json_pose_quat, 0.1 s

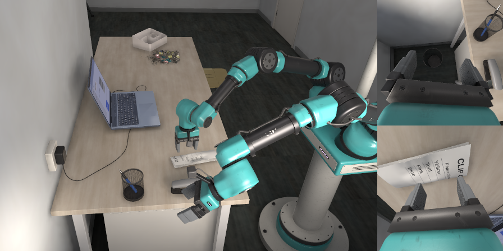R 775 36 61, 0 0 -100, 99 10 0, 68. L 860 492 210, 76 -14 -64, -27 -95 -12, 94. Camera 1002 1141 965, -17 -80 -57, -98 17 4
{"right": {"position": [0.775, 0.036, 0.061], "rotation": [0.001, 0.670, 0.742, 0.000], "gripper": 0.068}, "left": {"position": [0.860, 0.492, 0.210], "rotation": [0.005, 0.891, -0.151, 0.427], "gripper": 0.094}}

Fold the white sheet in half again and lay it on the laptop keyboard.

{"right": {"position": [0.757, 0.035, 0.067], "gripper": 0.094}}
